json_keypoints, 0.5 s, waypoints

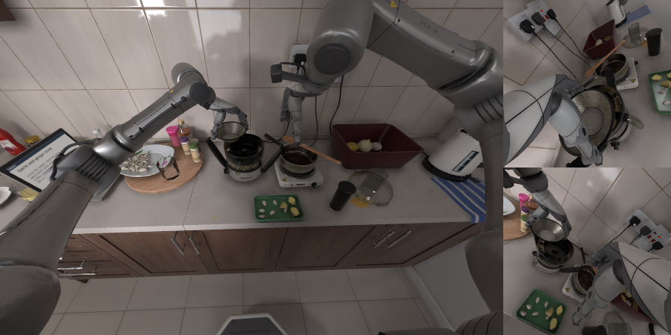R 547 -130 362, 0 0 -100, 100 0 0, 104, tips 9 -10 133, 25 112 135, 7 113 135, -11 113 131. L 711 47 252, 0 -2 -100, -54 84 -1, 104, tips 8 18 129, 25 -119 131, 6 -117 132, -11 -118 129. Base. Head -3 43. Camera 140 -5 599, 73 -4 -68, -5 -100 0
{"right": {"points": [547.6, -129.7, 482.1, 485.6, -130.0, 362.2, 609.3, -130.0, 362.0], "thumb": [8.8, -9.9, 133.1], "index": [24.9, 112.2, 134.9], "middle": [6.5, 112.7, 135.3], "ring": [-11.4, 113.1, 131.4]}, "left": {"points": [710.8, 48.5, 371.7, 678.1, 99.0, 250.8, 744.3, -5.5, 252.7], "thumb": [7.8, 18.3, 128.8], "index": [25.2, -118.7, 131.0], "middle": [6.3, -117.2, 132.3], "ring": [-11.3, -117.6, 129.0]}, "base": [0.0, 0.0, 0.000], "head": [-0.051, 0.749]}

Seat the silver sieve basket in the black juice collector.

{"right": {"points": [547.8, -131.0, 481.9, 485.6, -131.2, 362.1, 609.3, -131.2, 361.8]}, "left": {"points": [738.2, -4.3, 344.4, 705.8, 45.8, 223.3, 773.1, -58.0, 225.5], "thumb": [3.7, 4.9, 130.6], "index": [22.6, -105.6, 134.9], "middle": [7.0, -109.1, 133.5], "ring": [-11.4, -111.8, 131.2]}, "base": [0.2, -0.7, 0.001]}
